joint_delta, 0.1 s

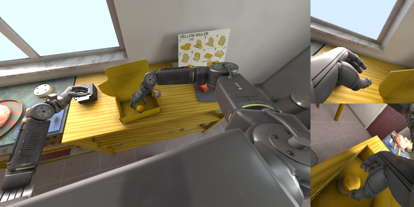R joints 71 33 -96 92 103 -49 -53, 456 -25 86, 0 0 -100, -19 98 0, 56, tips 13 5 104, 18 73 105, 3 74 105, -10 74 102, -23 75 92. L joints 11 43 -9 100 75 -40 40, 566 234 188, 22 -85 -47, -97 -25 0, 22, tips 13 -22 105, 18 -57 105, 3 -57 105, -11 -57 102, -23 -59 92. Torso joints 797. Base. Head -17 58. Camera 120 -19 632, 50 -15 -85, -29 -96 0

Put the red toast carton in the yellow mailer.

R521504492511514498507500t500500500i500500500m500500500r500500500l500501500 L501500500500499500501500t500500500i500499500r500499500l500500500 B500500500 E499499
